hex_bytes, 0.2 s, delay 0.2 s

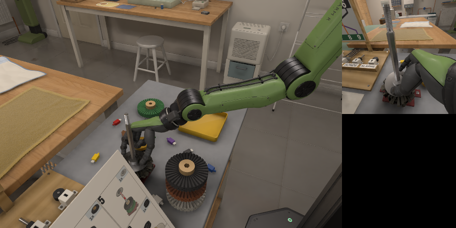R -114 513 443, -35 79 -50, -84 -3 54, 34, tips 15 13 124, 15 81 126, 7 43 74, -10 40 66. Camera 594, -1 63 78, 100 1 0

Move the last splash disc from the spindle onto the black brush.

7F47F7808800800800B7E7FE8498008007BE800800800800800800800
